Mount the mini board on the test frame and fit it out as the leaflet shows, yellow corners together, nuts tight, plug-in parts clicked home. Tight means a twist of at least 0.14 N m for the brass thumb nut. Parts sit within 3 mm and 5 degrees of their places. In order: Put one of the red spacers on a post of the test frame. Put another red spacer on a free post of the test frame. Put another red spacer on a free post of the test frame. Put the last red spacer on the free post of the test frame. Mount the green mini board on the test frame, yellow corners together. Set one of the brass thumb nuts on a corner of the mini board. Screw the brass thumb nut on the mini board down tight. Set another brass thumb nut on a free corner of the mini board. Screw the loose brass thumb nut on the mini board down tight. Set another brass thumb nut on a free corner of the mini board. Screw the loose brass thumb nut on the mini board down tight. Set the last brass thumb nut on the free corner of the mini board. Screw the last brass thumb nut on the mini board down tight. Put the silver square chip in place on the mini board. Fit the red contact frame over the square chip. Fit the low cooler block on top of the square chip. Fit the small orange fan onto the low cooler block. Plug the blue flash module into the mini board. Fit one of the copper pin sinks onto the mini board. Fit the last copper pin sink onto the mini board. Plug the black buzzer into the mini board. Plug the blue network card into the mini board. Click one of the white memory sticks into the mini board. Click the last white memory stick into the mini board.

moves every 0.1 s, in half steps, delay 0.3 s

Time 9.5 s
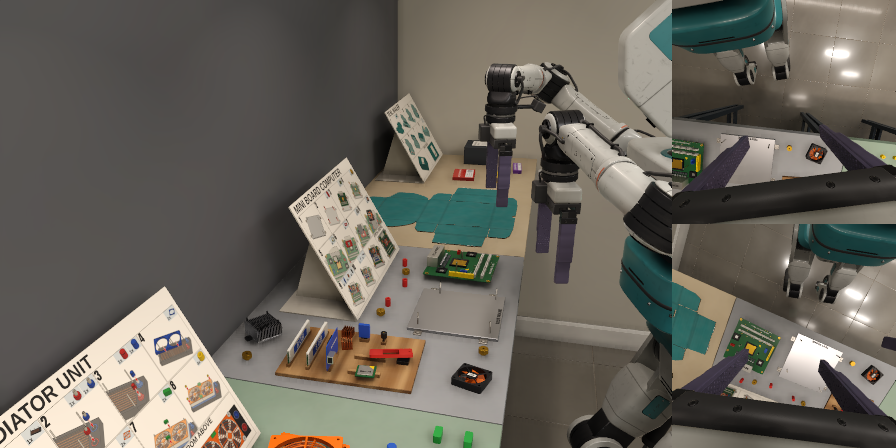C521 R590621599500600500495500400128e634567658 L600633527500600500495500400128e612582454

hold
R500496500 L500496500
R500482500e500482500 L500482500e500482500
R500466500e500464500 L500466500e500464500
R500454500e500456500 L500454500e500456500
R500448500e500456497 L500448500e501454502
R500454500e500458497 L500454500e501458502
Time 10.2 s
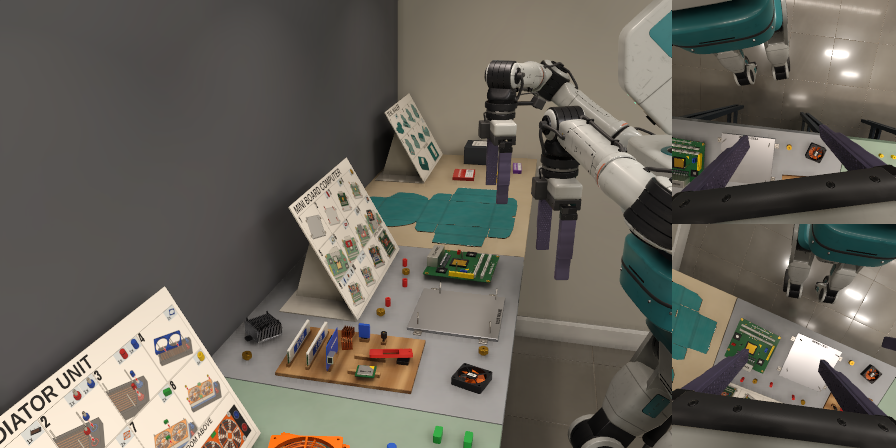C521 R590617599500600500495500400128e634563658 L600629527500600500495500400128e612578454

R500462500e500462500 L500462500e500462500
R500462500e500462500 L500462500e500462500
R500462500e500462500 L500462500e500462500
R500468500e498464501 L500468500e499464498
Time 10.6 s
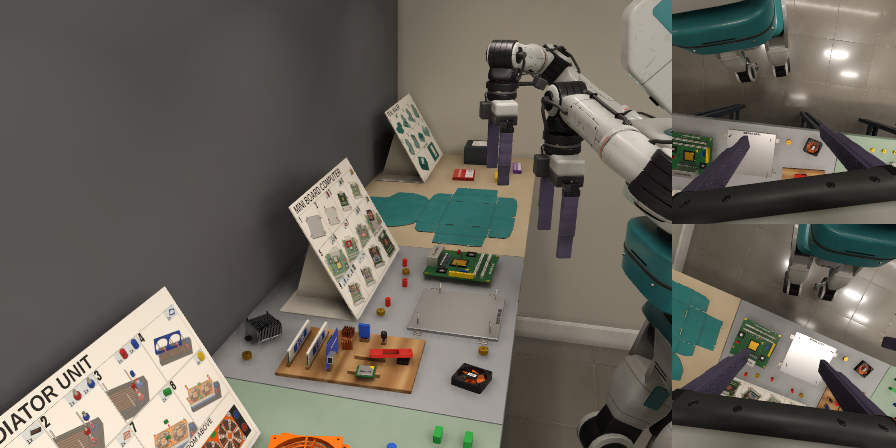C521 R590607598500600500495500400128e634553658 L600619527500600500495500400128e612568454

R500482500e498472504 L500482500e499472498
hold
hold
hold
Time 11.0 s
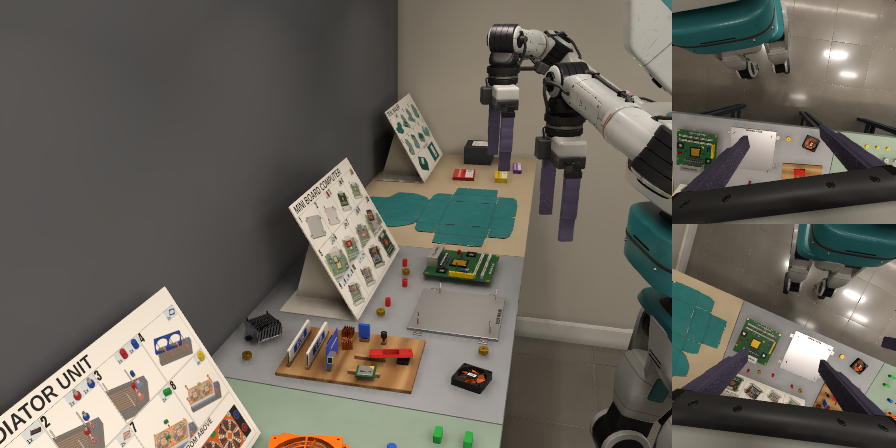C521 R590600598500600500495500400128e634546658 L600612527500600500495500400128e612560454

hold
hold
B502500503
B506500512
B513500526
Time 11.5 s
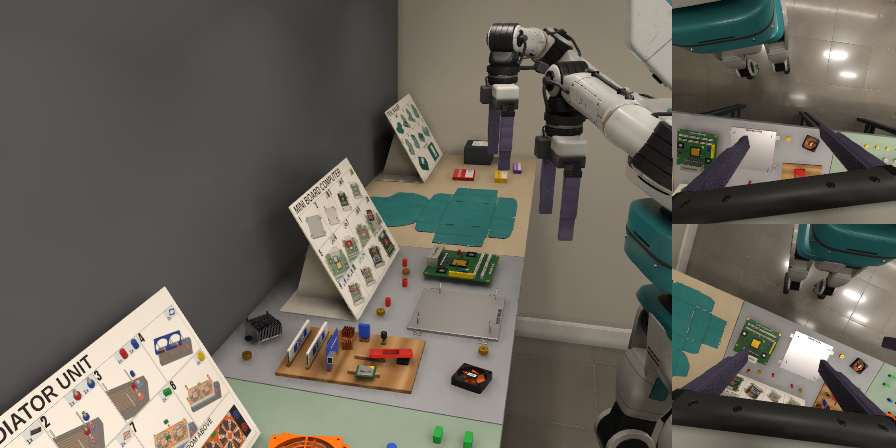C521 R590600598500600500495500400128e634546658 L600612527500600500495500400128e612560454

B520501539
L497502497 B526501550
R497500497 B530502559
B534502567
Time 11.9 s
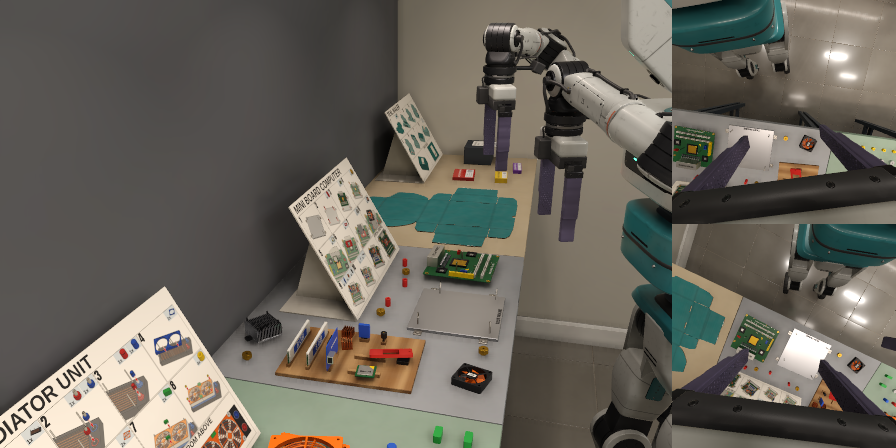C521 R584600593500600500500500400128e621546654 L598612522500600500500500400128e614560449

R500500497 B536502571
L500500497 B537502573
B536503572
B535503569
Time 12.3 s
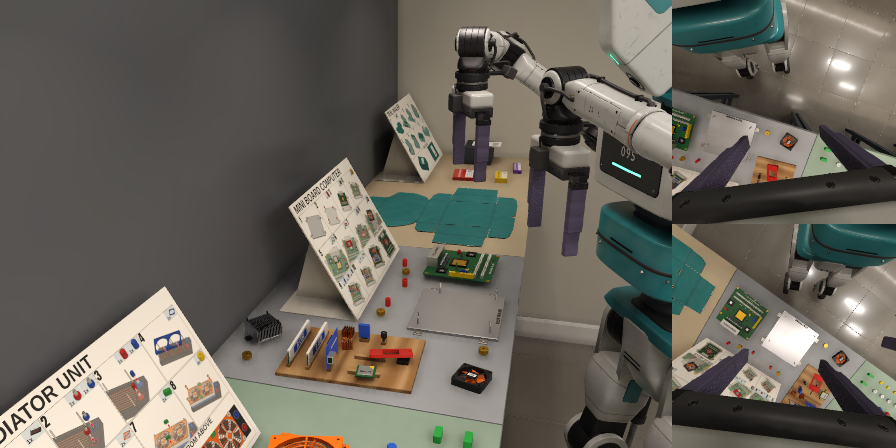C521 R564600572500600500519500402128e587545637 L591612504500600500519500402128e622560435

B532502563
B528501555
L500498503 B522501545
B516501533
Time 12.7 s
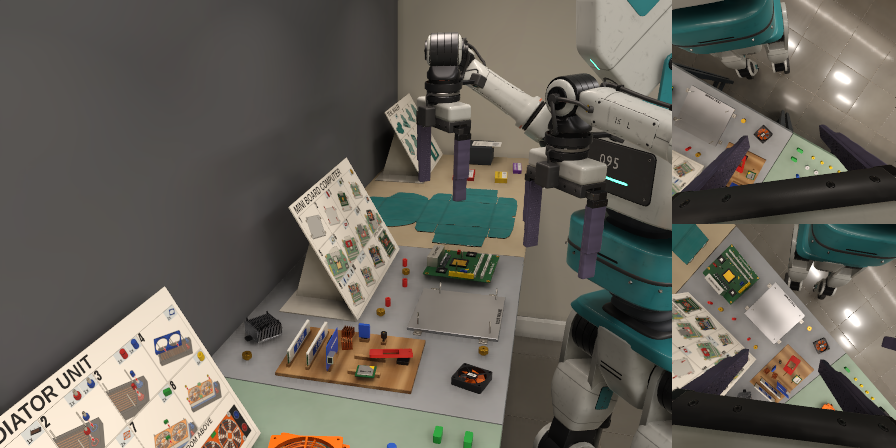C521 R546600542500600500540500408128e556545612 L588612483500600500540500408128e633560422

B510500520
hold
R500500506 L498500504 B500500494
B499500483
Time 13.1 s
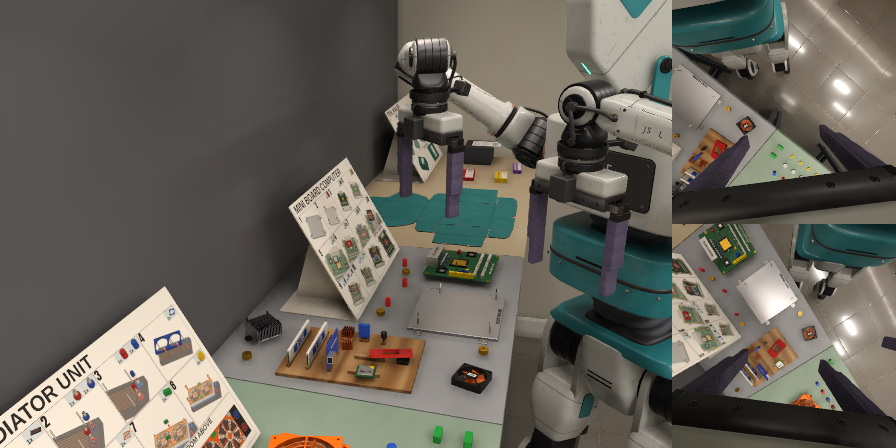C521 R540600524500600500551500414128e542545598 L588612470500600500551500414128e639560417

B500500473
B500500463
R498500501 L498500501 B500500454
B499500446
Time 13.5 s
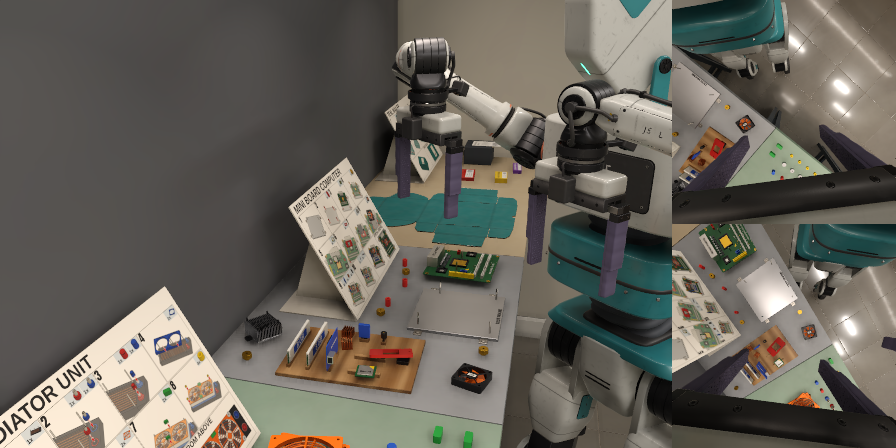C521 R539600528500600500549500413128e545546603 L586612472500600500549500413128e633560418

B499500438
B499500432
B499500428
R500500503 B499500425
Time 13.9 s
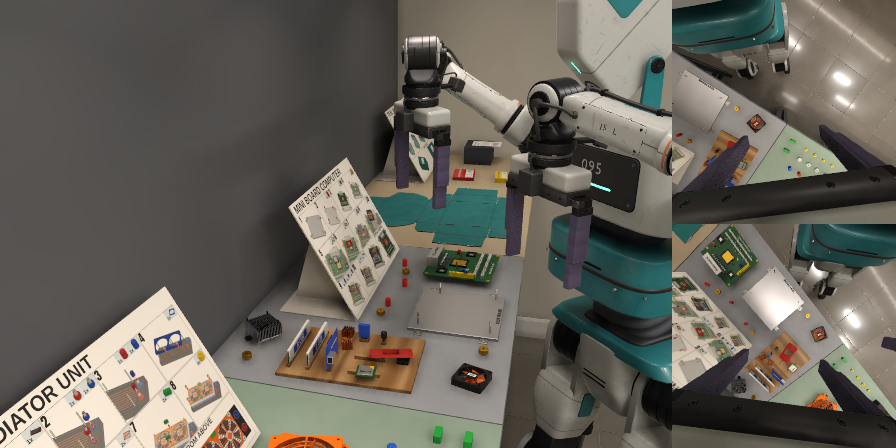C521 R538600545500600500535500406128e557546619 L576612483500600500535500406128e613560422

B499500423
B499500423
B499500424
L500500500 B499501427
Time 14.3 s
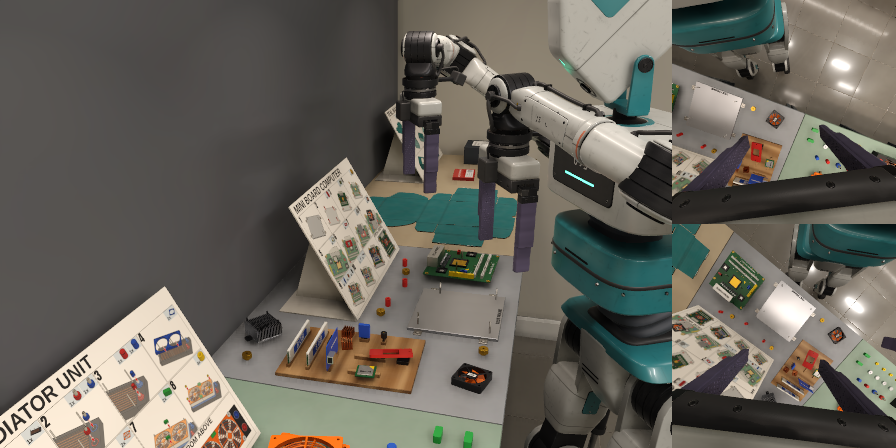C521 R542600570500600500513500401128e577546639 L565612501500600500513500401128e587560434

B499501431
B499500437
B499499444
R499500498 B499500452
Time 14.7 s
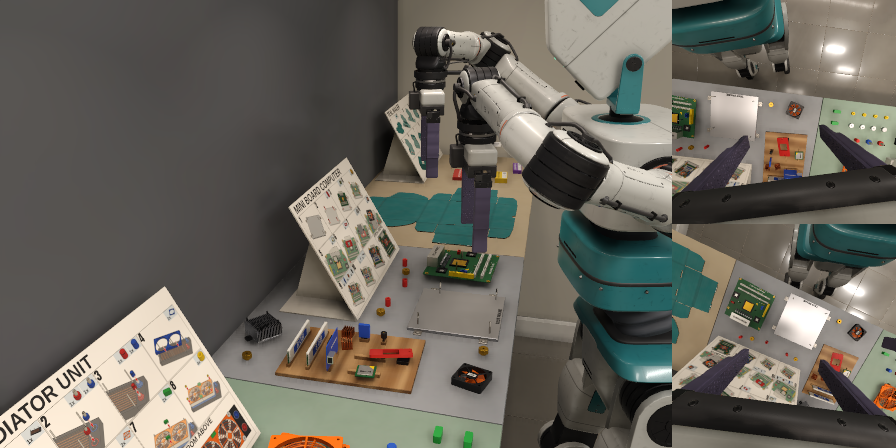C521 R552600594500600500490500401128e602546652 L558612521500600500490500401128e565560450

B499500461
B500500471
B500500481
L499500498 B500500491
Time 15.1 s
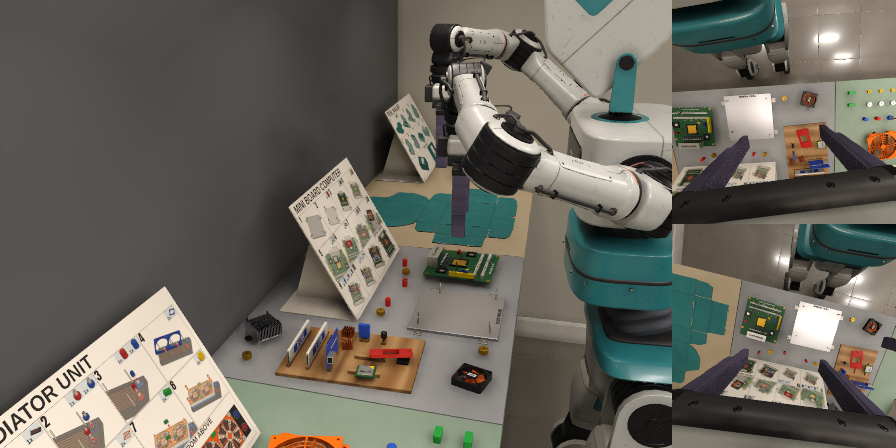C521 R562600609500600500474500404128e619546658 L557612537500600500474500404128e552560464

R500500497
hold
R499500498
hold
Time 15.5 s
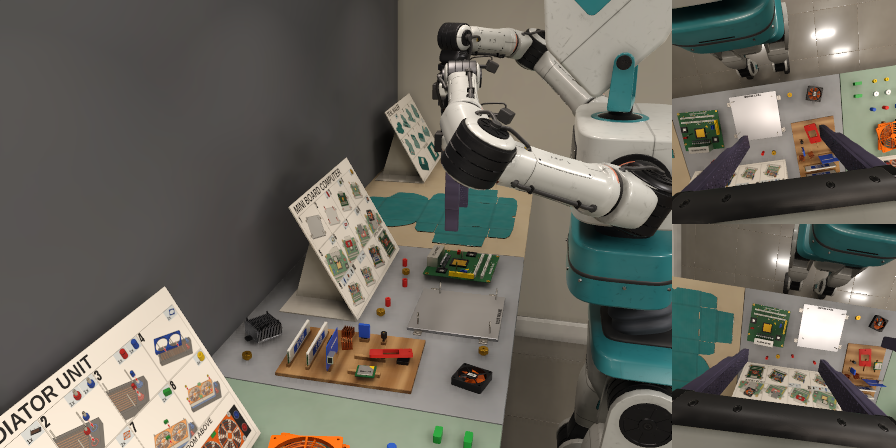C521 R566600613500600500469500405128e623546659 L557612541500600500469500405128e549560468

hold
hold
R500476500 L498480501
R504460505 L498466507500502500460
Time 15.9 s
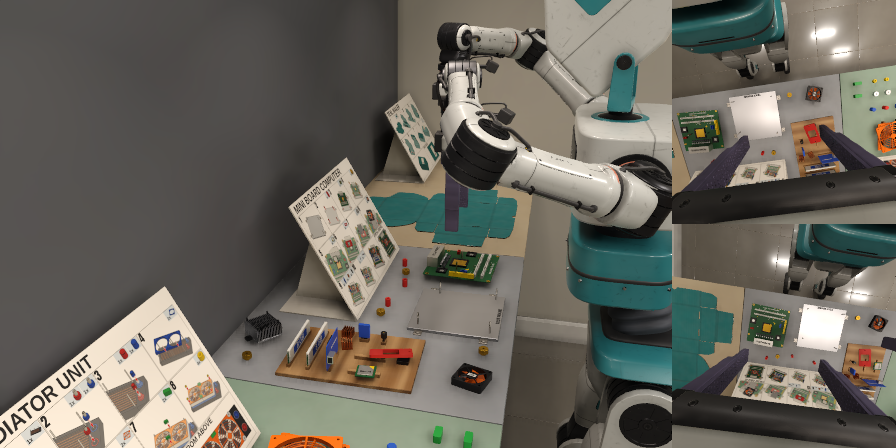C521 R565600613500600500469500405128e623546659 L557612541500600500469500405128e549560468

R517492522 L493492532501512502460
R528538545 L484532558501522502460
R533570556 L481556572503530500500
R534582555e548544546 L480566575503534500500
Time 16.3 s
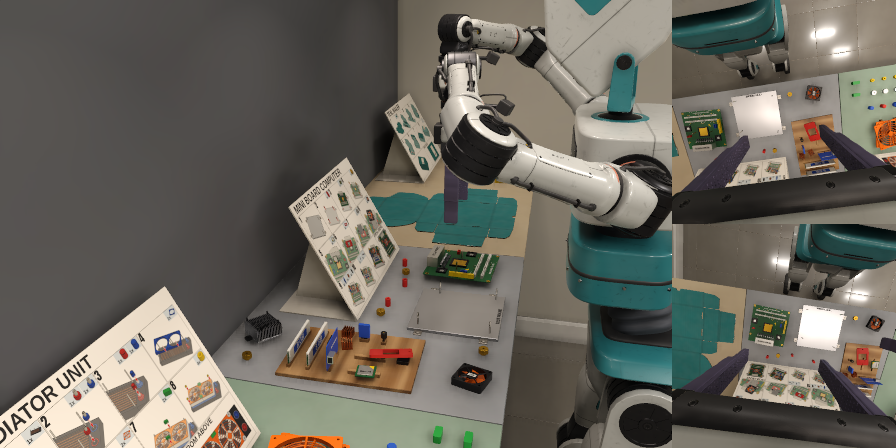C521 R567596614500600500469500405128e625545660 L556609544499600501465500406128e549559471

R535586552e549546542 L481568572504534502460
R535586552e551550541 L481566570505534503460
R536588554 L481566572505536503460
R535586552 L481568572505536503460
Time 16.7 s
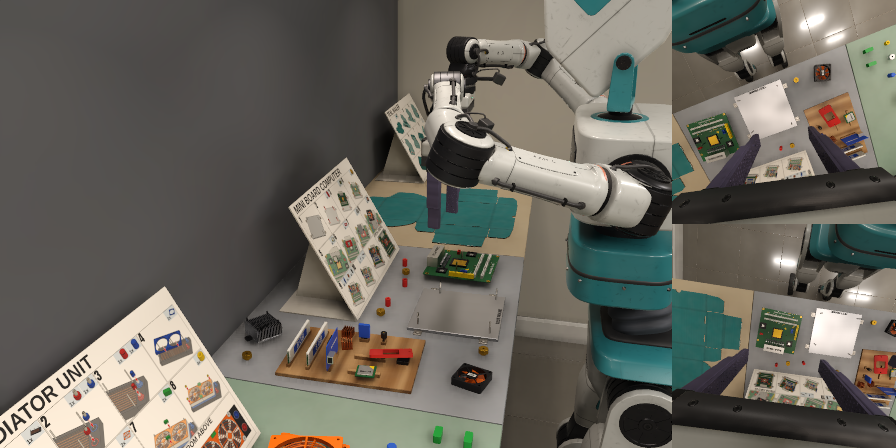C521 R574613627500600500469500405128e635555670 L551622560500600502444502418088e545566485

R532582549 L481568572505534503461
R529574543 L481566572505534503500e502532557
R526560536 L479566571504534505500
R519544528 L478566572504534505500
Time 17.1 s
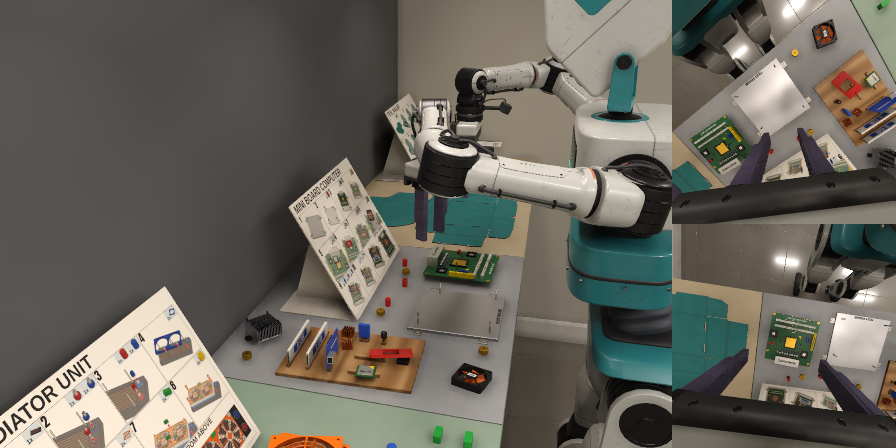C521 R582633638500600500469500405128e646568677 L547637576500600505423503436048e543575497

R510524515 L479568574504536505500
R501508504 L481568572505536506500
L481564570505534506500
L481560564504530505500
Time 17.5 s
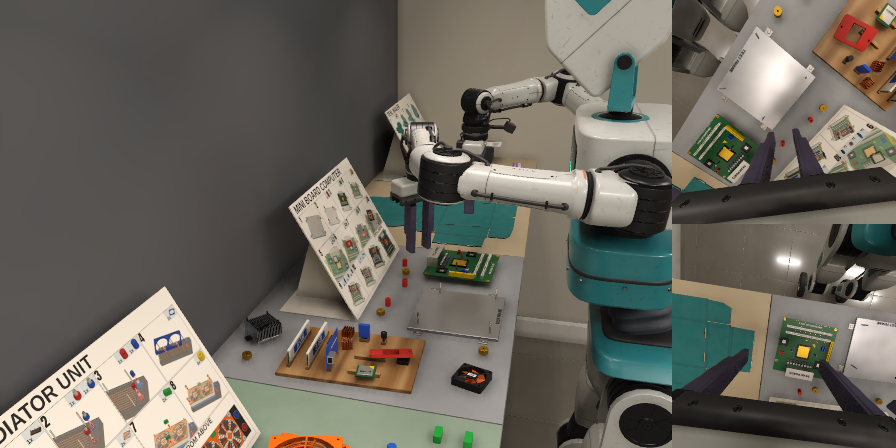C521 R586643644500600500469500405128e653574679 L543652592499600507409502459032e545583512

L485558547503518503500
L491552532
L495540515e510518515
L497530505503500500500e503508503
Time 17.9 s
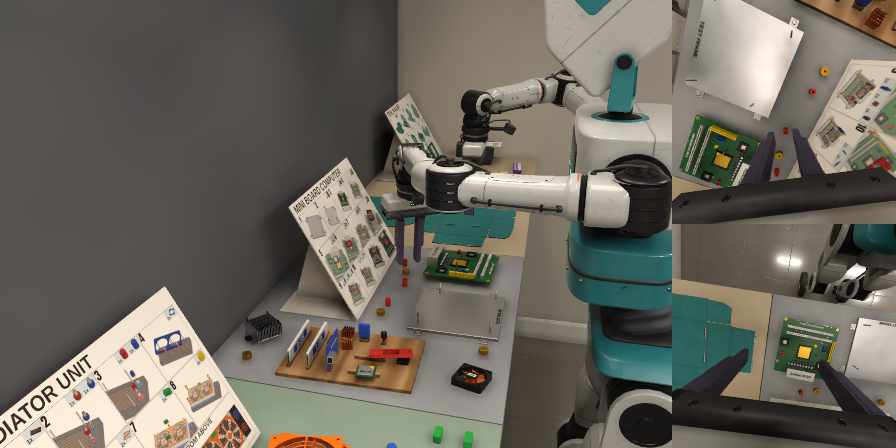C521 R586643644500600500469500405128e652574679 L539666605499600509402500479032e551592525

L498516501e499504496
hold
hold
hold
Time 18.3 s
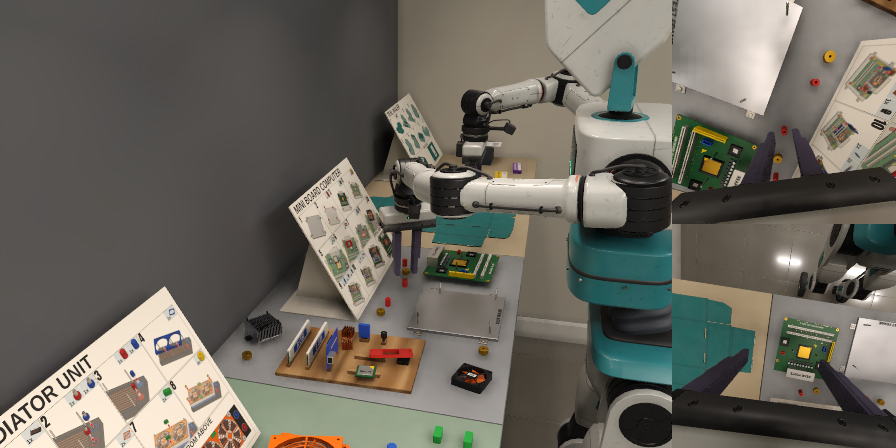C521 R586643644500600500469500405128e652574679 L538673607498599510402501479032e552595527

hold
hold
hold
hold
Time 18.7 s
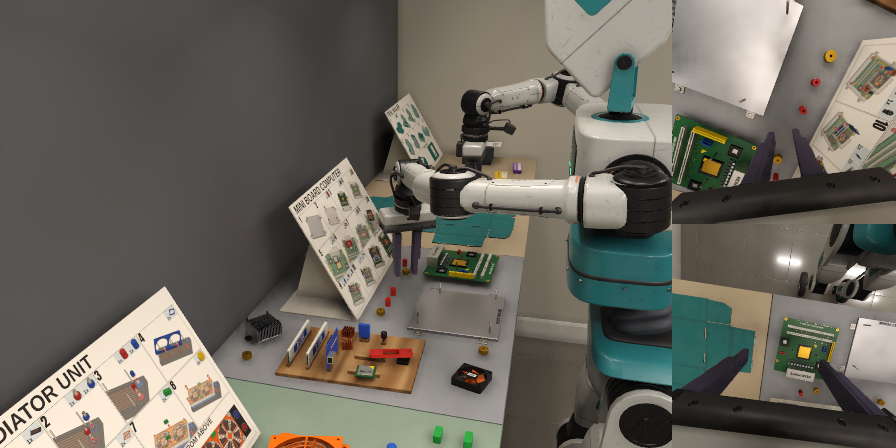C521 R586643644500600500469500405128e652574679 L538673607498599510402500479032e552595527

L495494494500492500500
L488488486499482498500
L486490481496462495500
L485498479495442494500
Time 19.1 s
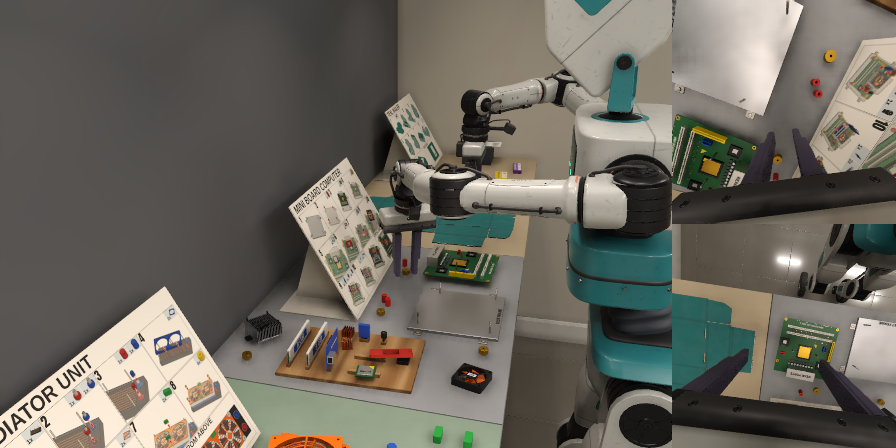C521 R586643644500600500469500405128e652574679 L538672607498599510403500477032e552595526

L482502479493432495500
L482502476493428495500
L483502478493430495500e500496497
L485502479495436497500e499494498
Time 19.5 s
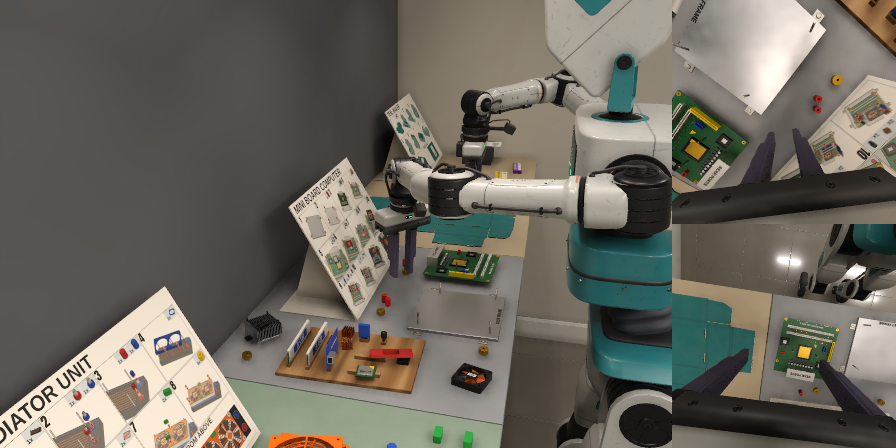C521 R586643644500600500469500405128e652574679 L534671602498600506419502441032e551594525

Re502494499 L488500484495448497500e503496500
L488502484496458498500
L490506488497472500500
L491508489497486500500
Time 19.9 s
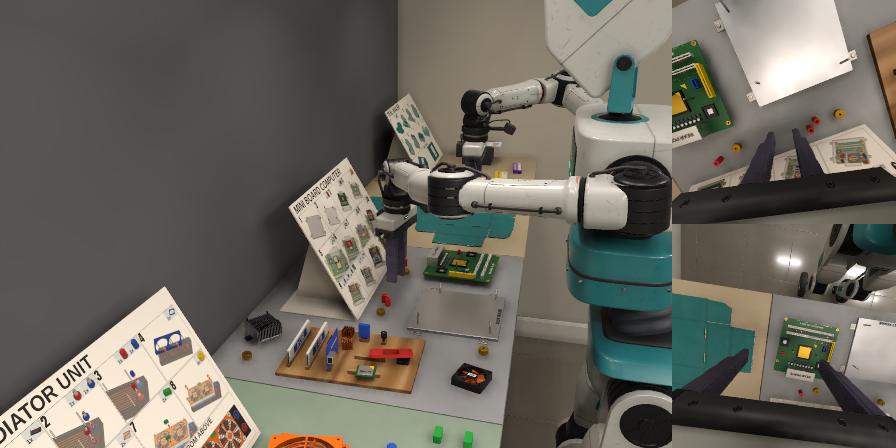C521 R586643644500600500469500405128e653574679 L531671597500600501456501410032e551594525

L495504494
hold
hold
hold
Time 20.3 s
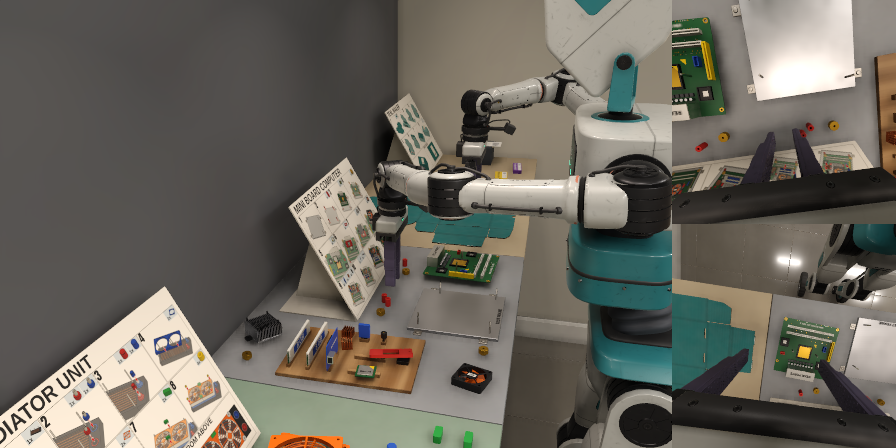C521 R586643644500600500469500405128e652573679 L529673595500600499469499405032e551594524

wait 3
L498496494504510502489
L492492488505524503500
L488494484508542506500
L487498485511558506500
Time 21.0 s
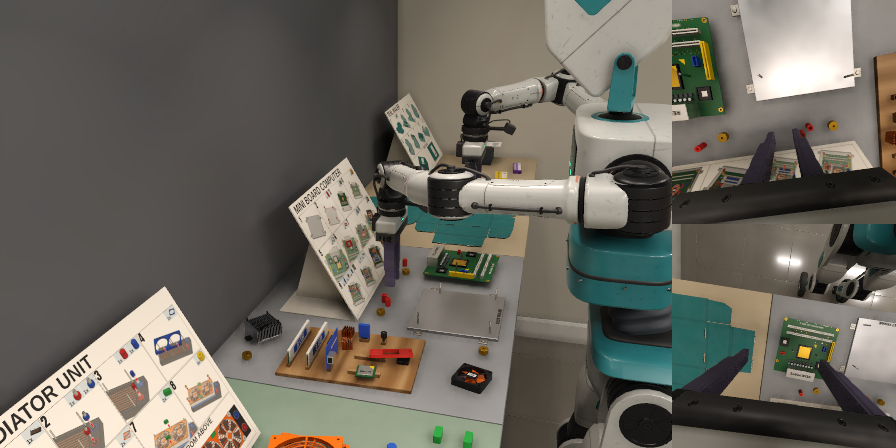C521 R586643644500600500469500405128e652573679 L529672594499600501463500407030e550594523

L486498483511564509500
L488498484509562511500e484494451
L491498487509554511500e486490456
L491500489506542510500
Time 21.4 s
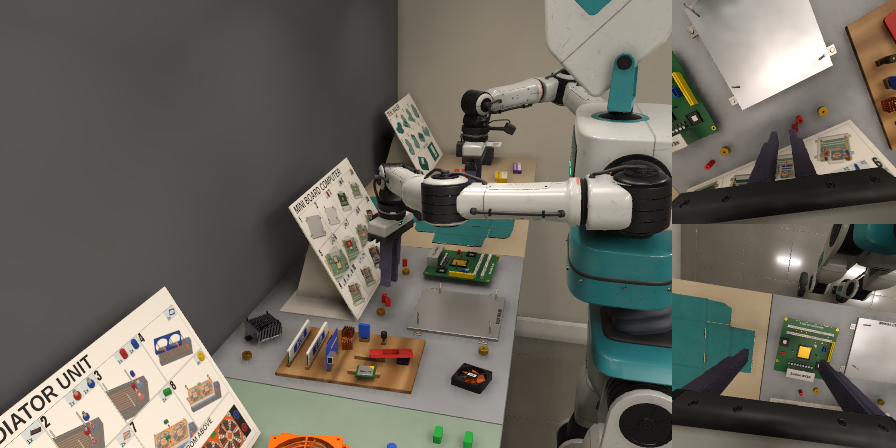C521 R586643644500600500469500405128e652573679 L526671591495600509432503427021e546594513

L494506490502526506500
L495510491501512502500
L498508494
hold
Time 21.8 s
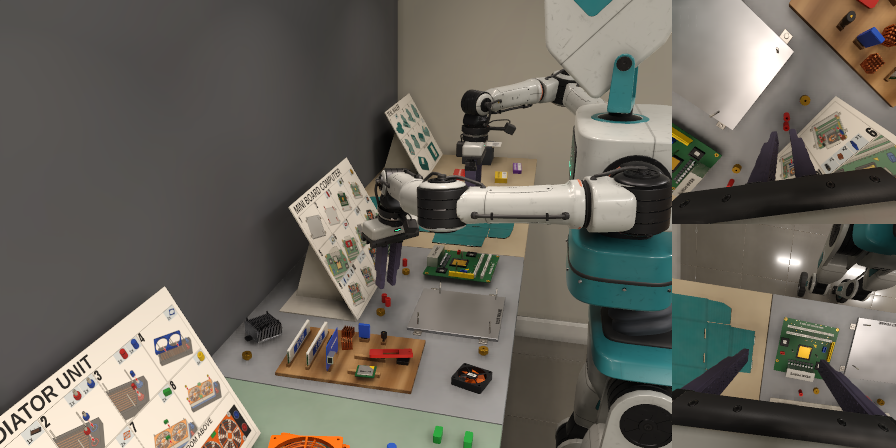C521 R586643644500600500469500405128e653574679 L524672588492598516412500453021e543593505

L500502500500500500500
hold
hold
hold
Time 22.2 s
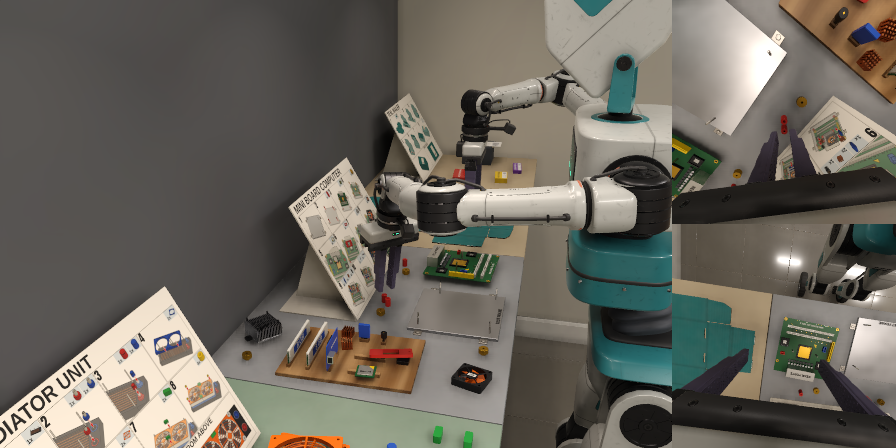C521 R586643644500600500469500405128e652574679 L524673588492598516411501455021e543594504

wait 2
L499514498
L499530498498500501500
L499534498
L500528500
L500516500
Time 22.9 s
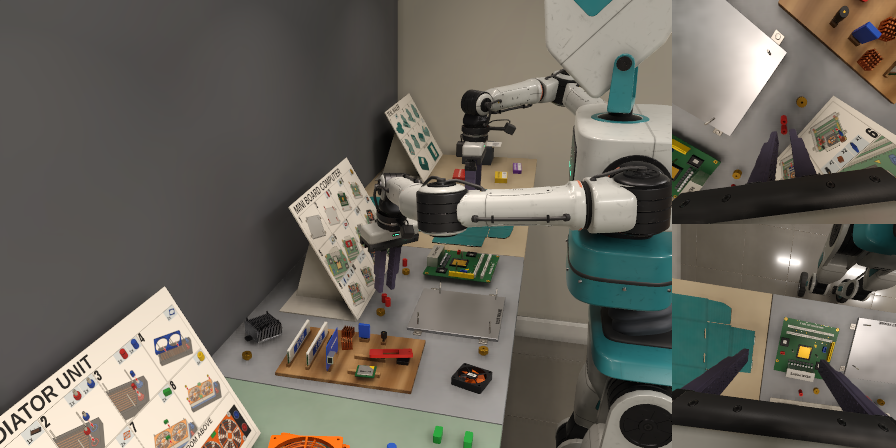C521 R586643644500600500469500405128e652574679 L524675587492598516411500455021e543595505

hold
L500500500
hold
L500500500500500500479
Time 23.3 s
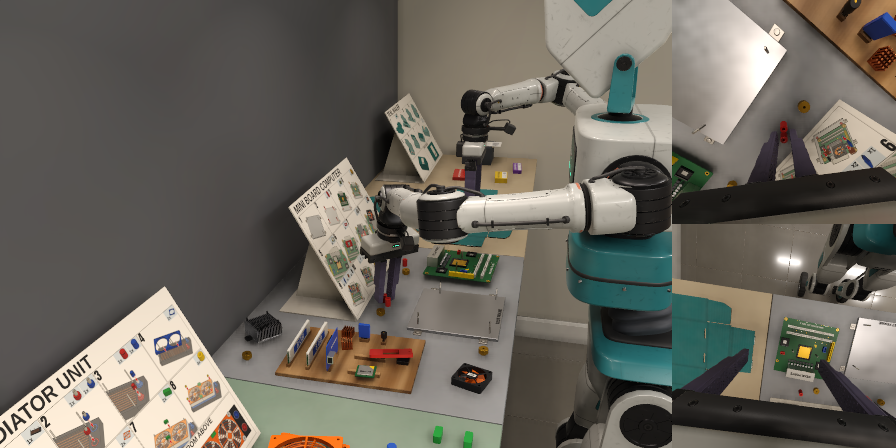C521 R586643644500600500469500405128e652574679 L524680587492598515411500455021e544598505

L500502500
hold
hold
hold
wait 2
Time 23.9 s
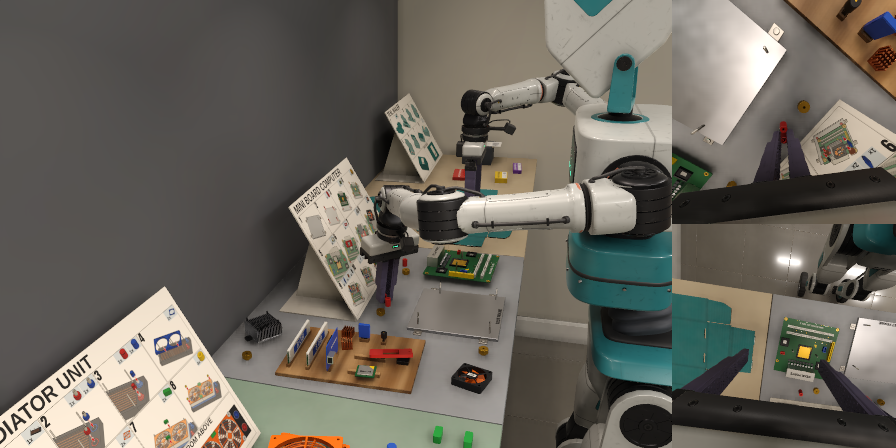C521 R586643644500600500469500405128e652574679 L524680587492598515411500455012e544598505

L501480502
L503456500502502499500
L519440497500506500500
L539440496499512498500
L566458493497528500500e497472487
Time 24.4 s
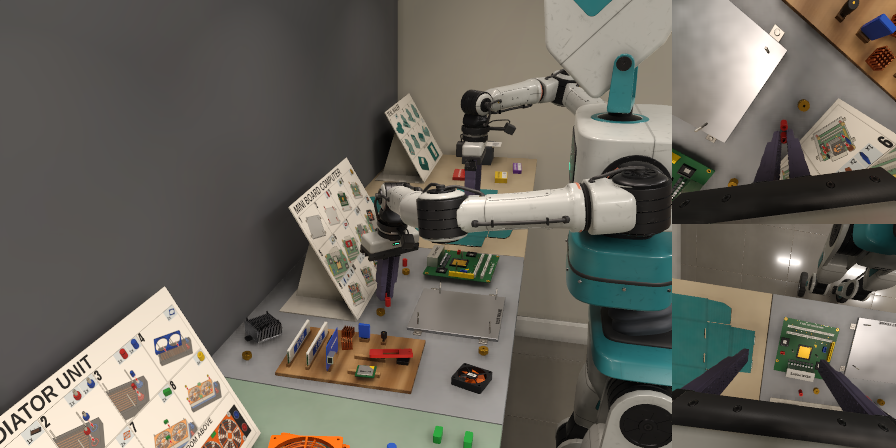C521 R586643644500600500469500405128e652574679 L524675588492598516411500455011e543596504

L590482491496544498500e498480491
L600492490497550500500e498486491
L603492490499550498500
L601490492499550498500
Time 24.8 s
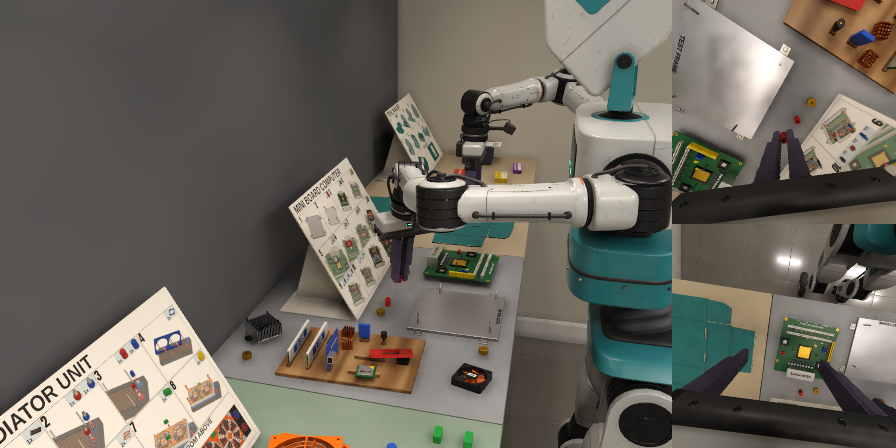C521 R586643644500600500469500405128e652572679 L538666586495599516403499475011e543589501

L601490492499550498500
L601492492500552497500
L600490490500550497500
L596490491502548499500e503492521
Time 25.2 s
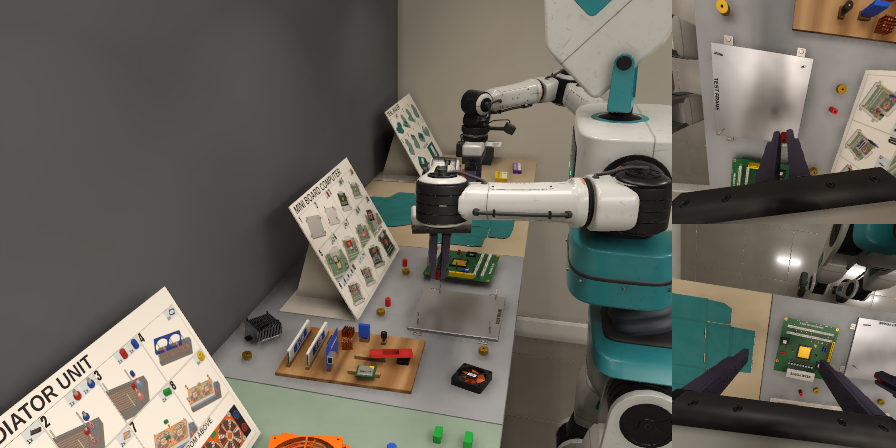C521 R586643644500600500469500405128e652573679 L561664584501599516401499513011e542589501

L588494492502544499500
L574506494502532499500
L554518495502516499500
L530526498502506499500
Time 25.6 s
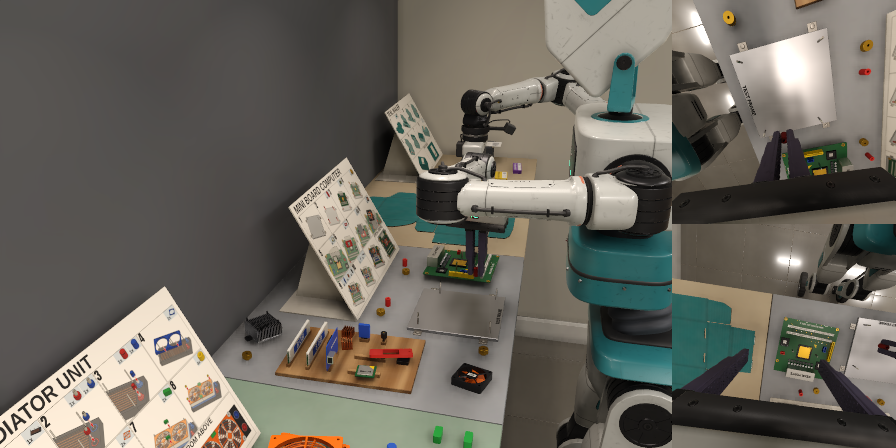C521 R586643644500600500469500405128e652573679 L582662582508599515412499548011e543588505

L510526499
L502516499
hold
hold
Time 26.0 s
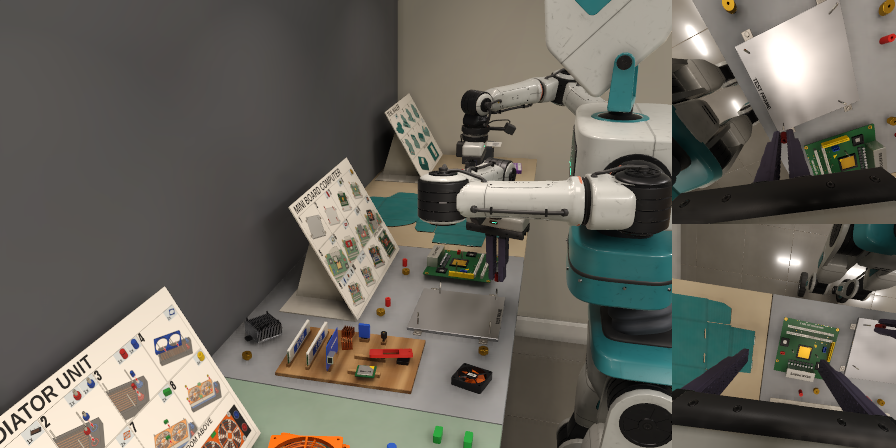C521 R586643644500600500469500405128e652573679 L589667582509598515417499555011e544591508

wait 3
L500502500
L498504501499500498500
L498508501
L500510500
L500510500
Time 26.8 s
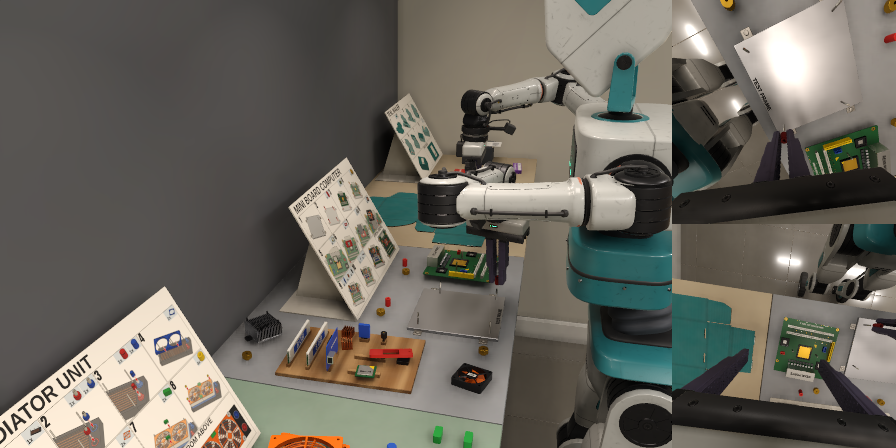C521 R586643644500600500469500405128e652573679 L589668582509598515416499555011e544592508

L500510500
L500512500
L500510500
L500510500
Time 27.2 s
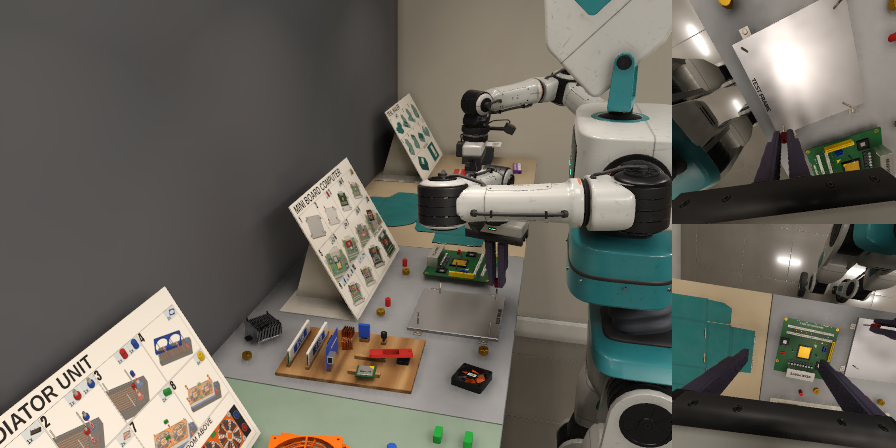C521 R586643644500600500469500405128e652573679 L589670582510598515416500555011e544593508

L500510500
L500510500
L500510500
L500510500
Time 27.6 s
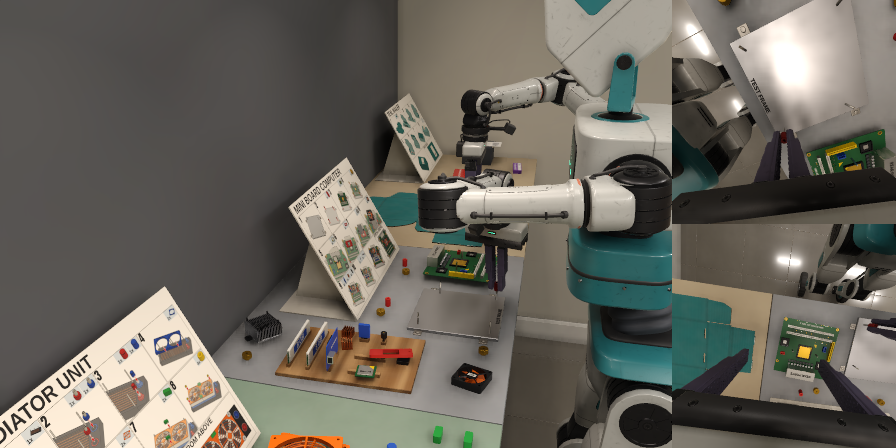C521 R586643644500600500469500405128e652573679 L589673582510598515416500555011e544594508

L500510500
L500510500
L500510500
L500510500
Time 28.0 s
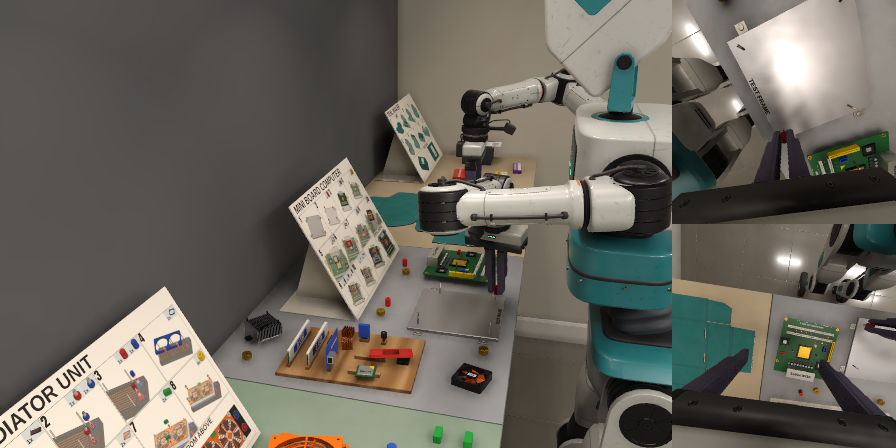C521 R586643644500600500469500405128e652573679 L589675582510598515416500555011e544596508

L500510500
L500510500
L500510500
L500508500
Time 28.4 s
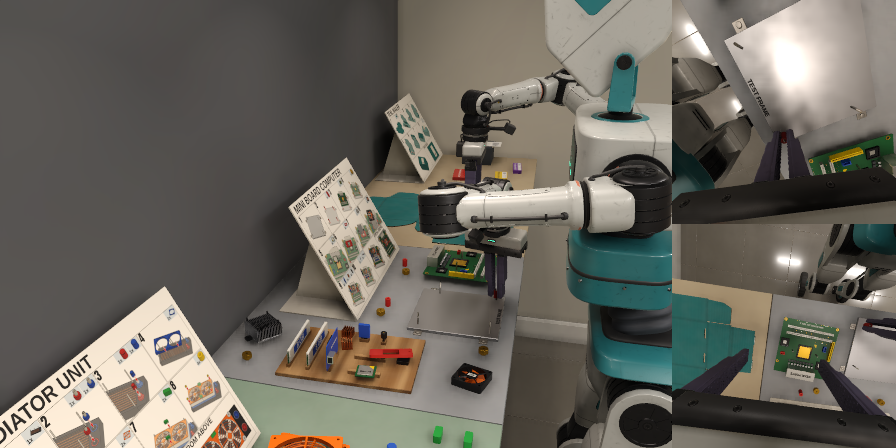C521 R586643644500600500469500405128e652573679 L589677582510598515416500555011e545597508

hold
L500500500
hold
hold
